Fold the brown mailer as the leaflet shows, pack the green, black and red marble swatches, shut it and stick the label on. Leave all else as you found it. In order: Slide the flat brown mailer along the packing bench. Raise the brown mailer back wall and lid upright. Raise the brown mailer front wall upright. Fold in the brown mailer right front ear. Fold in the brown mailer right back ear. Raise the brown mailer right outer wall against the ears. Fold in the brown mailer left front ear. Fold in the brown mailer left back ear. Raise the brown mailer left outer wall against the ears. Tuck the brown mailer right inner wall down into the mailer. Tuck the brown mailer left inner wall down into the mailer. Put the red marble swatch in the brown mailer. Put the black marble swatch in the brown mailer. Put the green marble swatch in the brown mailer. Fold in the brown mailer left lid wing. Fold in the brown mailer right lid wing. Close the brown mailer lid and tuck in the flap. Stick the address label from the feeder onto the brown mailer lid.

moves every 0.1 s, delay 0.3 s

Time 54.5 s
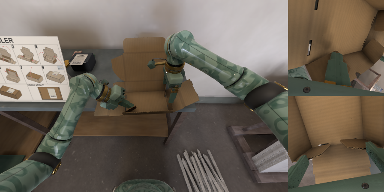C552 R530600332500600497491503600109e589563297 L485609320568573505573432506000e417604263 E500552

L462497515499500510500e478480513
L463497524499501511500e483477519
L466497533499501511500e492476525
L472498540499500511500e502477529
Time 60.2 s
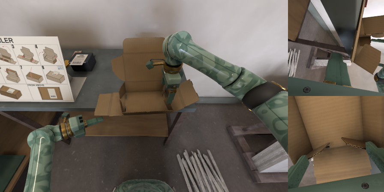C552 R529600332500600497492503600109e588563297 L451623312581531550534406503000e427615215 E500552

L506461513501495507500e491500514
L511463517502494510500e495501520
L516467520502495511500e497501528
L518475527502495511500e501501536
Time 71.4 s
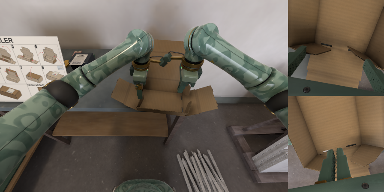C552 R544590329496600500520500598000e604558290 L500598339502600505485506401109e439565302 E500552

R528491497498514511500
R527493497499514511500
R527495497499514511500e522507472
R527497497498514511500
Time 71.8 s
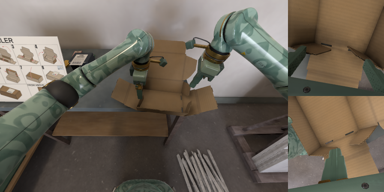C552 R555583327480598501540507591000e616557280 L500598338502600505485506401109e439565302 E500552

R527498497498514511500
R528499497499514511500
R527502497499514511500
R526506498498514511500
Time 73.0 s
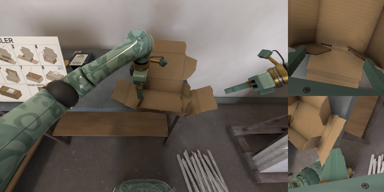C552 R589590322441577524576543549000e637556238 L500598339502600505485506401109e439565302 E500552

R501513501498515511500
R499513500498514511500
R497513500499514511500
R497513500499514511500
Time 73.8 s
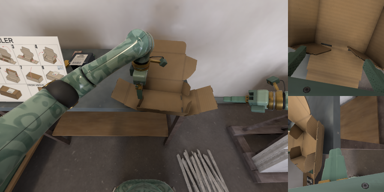C552 R592601322434556550571569514000e634567222 L500598339502600505485506401109e439565302 E500552

R498512501499514511500
R493511503499513510500 L500509499
R477506513499508506500
R463496523
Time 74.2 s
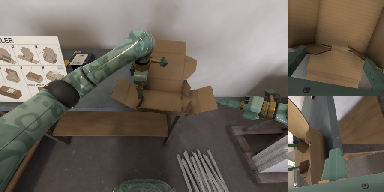C552 R591606322438546563559581499000e630575215 L501599338501600505485506401109e440565302 E500552

R465478522501502497500e514478532
R472466516501503495540e515472527
R475471511501503493540
R478485509501503491540
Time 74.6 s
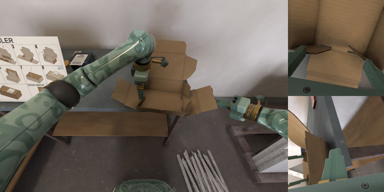C552 R580607328442543569553585492000e632573223 L501599338502600506485506401109e440565301 E500552

R480494508501502491523
R482498506500500492500
R489500504499500495500
hold
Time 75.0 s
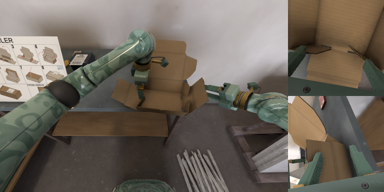C552 R569597333450548572562578491062e631574232 L501599338502600506485506401109e440565302 E500552

hold
hold
hold
hold
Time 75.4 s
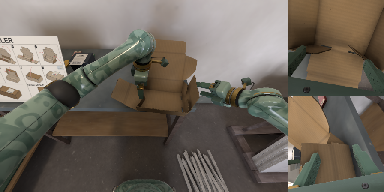C552 R566596334454551572566574490063e630577235 L501599338502600506485506401109e440565302 E500552

R500501501
hold
R499501501
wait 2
L496509498499500501485
L493510498500500501469
L494510498
L496509498499499501485
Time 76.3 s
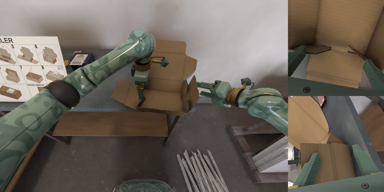C552 R566597335454551572566574490063e630577235 L501599338502600506485506401109e440566302 E500552

L497510497
L498509497498500500488
L498509497497500500500
L498508498496500501490
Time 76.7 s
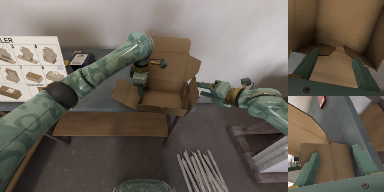C552 R566597334454551572566574490063e630577235 L500600337501600507485507401061e438567301 E500552

L498508498496500501500
L499506498
hold
L499506499498500501510
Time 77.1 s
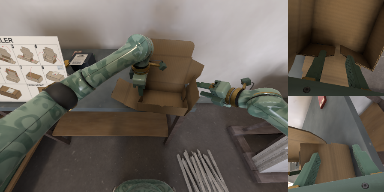C552 R566597335454551572567574490063e630577235 L499601336501600504485504401037e438567301 E500552

L500505499
L499506500
hold
hold
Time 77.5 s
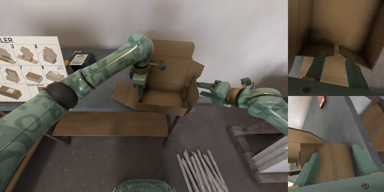C552 R566597335454551572567574490062e630577235 L499601336500600502485502401045e439566301 E500552

R484498503499500496497 L499508500500500500500
R468495506498500491500 L499509500
R461492507498500488500
R464494506498500488510 L499509500
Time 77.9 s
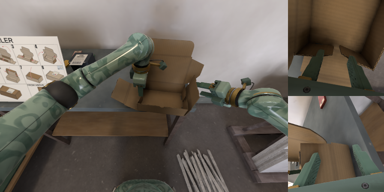C552 R565597335454552572567573490063e628579237 L499601336500600502485502401045e439566301 E500552

R474504504498499486500
R484515503498499484505 L499510499
R491520502497500483500
R495522501497500482496
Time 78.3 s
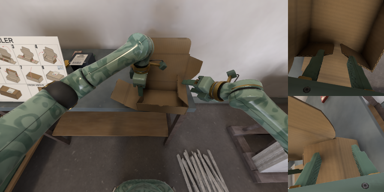C552 R550594337464561571579560488069e618587254 L499601336500600503485503401045e439566301 E500552

R498521500497500481500
R501520500496500482488
R504517501497500482500
R504515500497500483486
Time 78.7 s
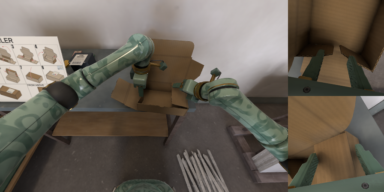C552 R547602338482570569592537486067e610590261 L500601336501600503484503401045e439567301 E500552

R506511500497500484500
R505509499497500487490
R508506499498500493486
R507505500499500498490
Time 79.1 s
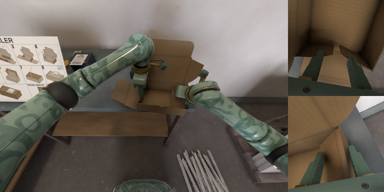C552 R549609337503575566598510485043e604592266 L500601336501600502485503401045e439566301 E500552

R507504500499500500489
R508504500499500500490
R507503500499501499490
R507503500499501498490
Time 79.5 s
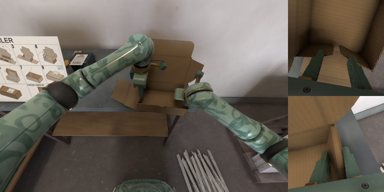C552 R551610337509576564599500485026e604592266 L500601336501600502485502401045e439566301 E500552

R506503500499501498490
R506503500499501497500
hold
hold
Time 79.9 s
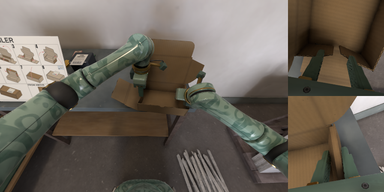C552 R552610337507576565599503486021e606591265 L500601336501600502485502401044e439566301 E500552

hold
R506503500499501497490
hold
R505504500499500497491
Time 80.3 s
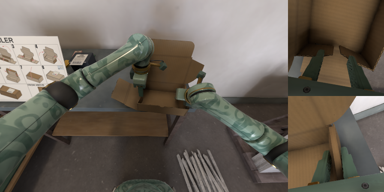C552 R552610337508576565599502486020e606591265 L500601336501600502485502401044e439566301 E500552

R505504501499500497491
R505504501499501498491
hold
hold
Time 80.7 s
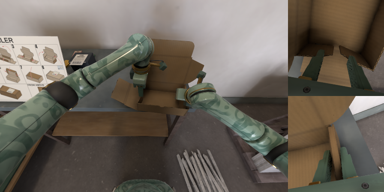C552 R552610337508576565599502486017e606591265 L499601336501600502484502401044e439566301 E500552

hold
R504501501
R504499500
R504499501499500498493
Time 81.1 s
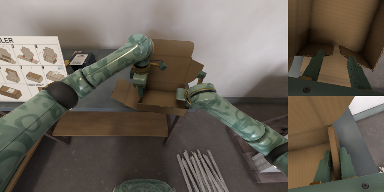C552 R552610337508576565599502486016e606591265 L499601336501600502485502401045e439566301 E500552

R503499501499500498494
R502499501500501498495
R502499501500501499495
R501499501500500500495
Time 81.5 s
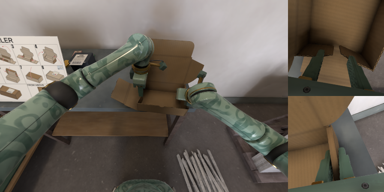C552 R553610337508576564599501486011e606591265 L499601336501600502484502401044e439566301 E500552

R501499501
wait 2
R501505501500500500508
R501516501
R501521501
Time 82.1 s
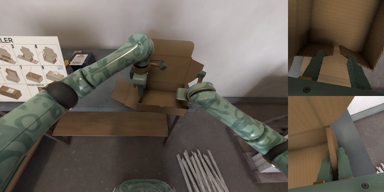C552 R553610337510576564599500485009e605591266 L499601336501600502485502401044e439566301 E500552

R501513501
hold
hold
R501510502
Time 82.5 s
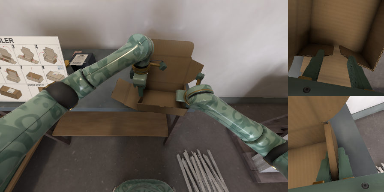C552 R553613337510577563599499485010e605592265 L499601336501600503485503401045e439567301 E500552

hold
R501511502
hold
R501511502
hold
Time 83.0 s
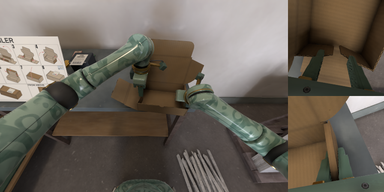C551 R553613337510577563599500485010e605592265 L499601336501600503485503401044e439567302 E500552

hold
L497494501498500501500
L494480501497499500500
L493471501496493495500
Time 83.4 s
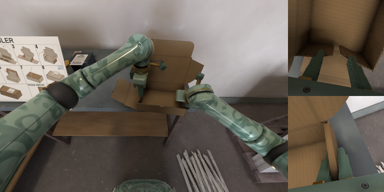C551 R553613337510577563599500485010e605592265 L499601336501600503485503401044e439567302 E500552

L493469502495488492500
L489470503495486490500e481487501
L486473504495486490460
L483480504495485490460
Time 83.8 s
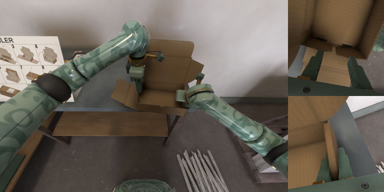C552 R553613337510577563599500485010e606592265 L496590336507600497494498400047e434558304 E500552

L482488505495485490461
L479494505495485489500
L475497505496486490500
L473498505496486490500
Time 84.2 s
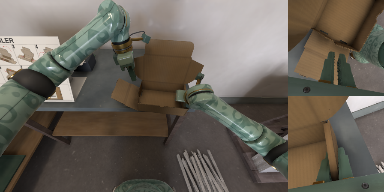C552 R553614337509577563599500485010e606592265 L490582337521598494513491401003e426556303 E500552

L473498506495485490500e474512485
L474500506495486490500e476514484
R501510502 L474504505495486490500e476515483
L475510505495485490500
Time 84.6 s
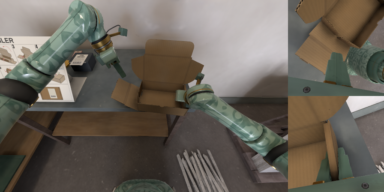C552 R553614337510577563599500485010e606592265 L477580339540591495535480409000e410561296 E500552

L475514505495485490500
L476517505495486490500
L477518505496486490500
L481519504496485490500
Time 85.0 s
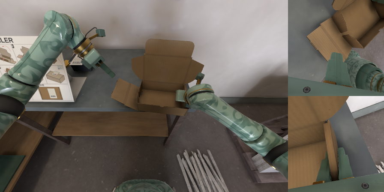C552 R553613337510577562599500485010e606592265 L466583341555584499550466420000e400568288 E500552

L486519502495485490500
L492516502495486490500
L496513502495486490500
L499513501495485490500e498519479
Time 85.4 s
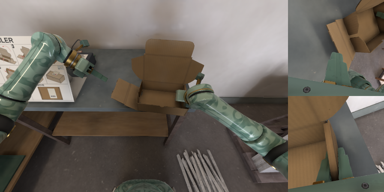C552 R553613337510577562599499485010e606592265 L457590342567574508560453436000e393576277 E500552

L500513501496485490500
L502513501496485490500
L503513501495485490500
L504513501495486490500
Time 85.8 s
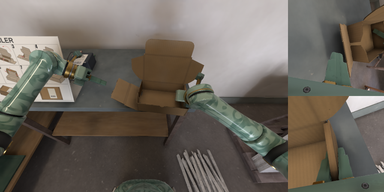C552 R553613337510577562599500485010e606592265 L456596342575564519564439453000e391584268 E500552

L503514500496486490500
L503514500496485490500
L503513501495485490500
L502513501495485490500
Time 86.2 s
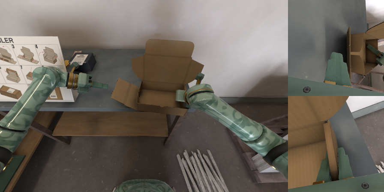C552 R553613337510578562599500485010e605592265 L457601342579553532561426472000e392591259 E500552

L506513501496486491500e512517481
L524507506498492495500e520516498
L542498511e525512516
L542481512501498502500e520504523
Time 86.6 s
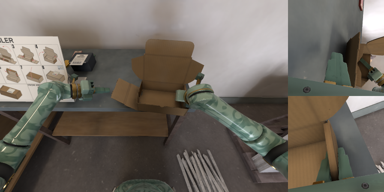C552 R553613337510578562599499485010e606592265 L458606342578545545555417489000e394596252 E500552

L533467509502497504540e513497524
L527472506503497506540e512496522
L523485504503497508540e513499517
L521494503503498509524
